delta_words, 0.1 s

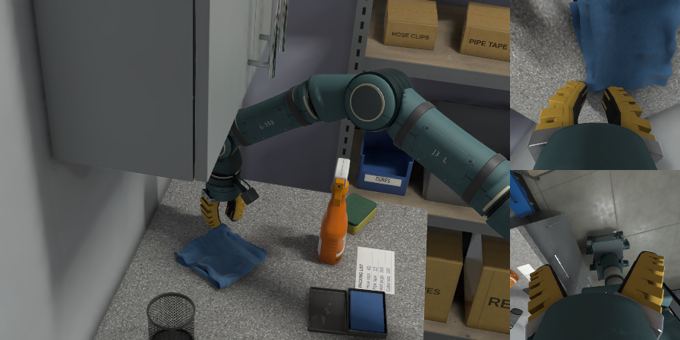R 714 810 1202, 0 100 0, 95 0 -31, 87. L -17 1008 1226, 2 100 0, -86 2 -51, 24. Camera 1058, 3 59 81, 100 -5 0

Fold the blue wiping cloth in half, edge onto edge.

R right 0 L right 4 away 2 ccw 10 tipleft 1 close 2
